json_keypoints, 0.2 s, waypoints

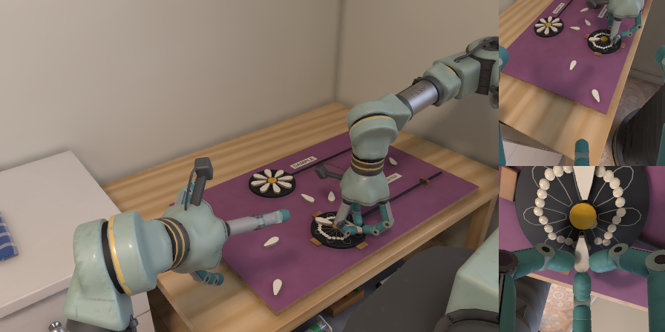R 401 -194 830, 0 0 -100, -24 -97 0, 15, tips 0 -16 133, 14 8 132, -12 7 132. L 417 127 1015, 29 -83 -48, -78 -49 39, 142, tips 0 82 147, 71 -41 147, -71 -41 147. Base. Camera 12 445 1430, 64 -57 -52, -68 -73 -3
{"right": {"points": [401.1, -193.7, 950.5, 405.1, -177.0, 830.5, 397.0, -210.5, 830.5], "thumb": [0.0, -16.3, 132.9], "index": [13.9, 8.2, 132.4], "middle": [-11.5, 6.8, 132.2]}, "left": {"points": [382.3, 226.6, 1072.9, 353.5, 87.1, 1046.7, 479.6, 167.1, 983.7], "thumb": [0.0, 82.0, 146.6], "index": [71.1, -41.0, 146.5], "middle": [-71.1, -41.1, 146.5]}, "base": [0.0, 0.0, 0.000]}

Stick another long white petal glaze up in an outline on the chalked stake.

{"right": {"points": [400.8, -195.2, 941.3, 403.2, -185.4, 821.3, 398.5, -204.9, 821.3], "thumb": [0.0, -10.3, 128.6], "index": [7.7, 1.4, 126.7], "middle": [-7.5, 3.8, 130.2]}, "left": {"points": [382.4, 226.3, 1073.0, 353.6, 86.9, 1046.7, 479.6, 166.9, 983.6]}}
